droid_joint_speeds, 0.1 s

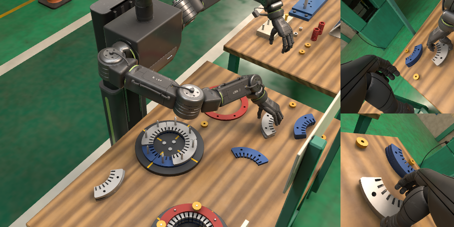R joints 83 -4 -101 73 51 -60 69, 552 158 42, 0 0 -100, 93 37 0, 57, tips 13 4 105, 18 74 106, 3 74 106, -11 75 102, -23 75 92. L joints 138 89 -121 119 90 -68 15, 452 358 237, 1 0 -100, -96 29 -1, 58, tips 12 -4 105, 18 -74 106, 3 -75 106, -10 -76 102, -23 -76 91. Torso joints 714. Base. Camera 884 -911 1172, -43 54 -72, 79 61 -1

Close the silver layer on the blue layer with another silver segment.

[-0.26, 0.01, 0.18, -0.06, -0.24, -0.06, -0.14, 0.29, 0.000, 0.000, 0.000, 0.000, 0.000, 0.000, 0.000, 0.000, 0.000, 0.000, 0.000, 0.000, 0.000, 0.000, 0.000, 0.00, 0.00, 0.00, 0.00, 0.00, 0.00, 0.00, 0.28, 0.000, 0.000, 0.000, 0.000, 0.000, 0.000, 0.000, 0.000, 0.000, 0.000, 0.000, 0.000, 0.000, 0.000, 0.000, 0.001, 0.000, 0.000, 0.00]
